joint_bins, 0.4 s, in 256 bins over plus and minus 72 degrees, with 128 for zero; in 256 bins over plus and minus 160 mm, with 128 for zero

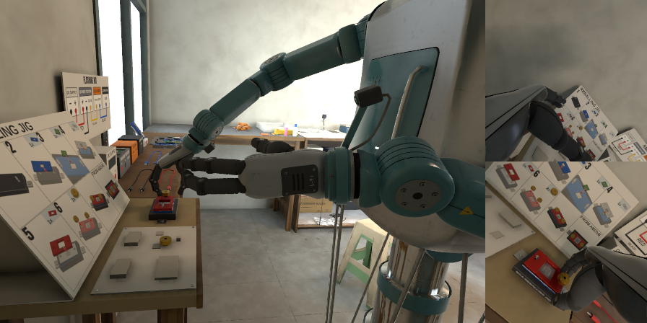R joints 72 47 -107 78 43 -26 57, 547 -306 46, 0 1 -100, 99 14 0, 43, tips 15 19 124, 24 76 125, 8 78 126. L joints -28 0 -11 136 15 -26 79, 383 104 257, 60 -80 -1, -78 -59 21, 96, tips 15 12 123, 21 -106 124, 4 -106 125. Torso joints 437. Camera 376 490 347, -4 -97 -25, -100 3 6

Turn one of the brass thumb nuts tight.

122 135 135 142 114 120 137 106 128 128 128 128 126 128 127 126 127 128 129 129 128 129 128 128 255 128 128 128 128 128 128 128 128 128 128
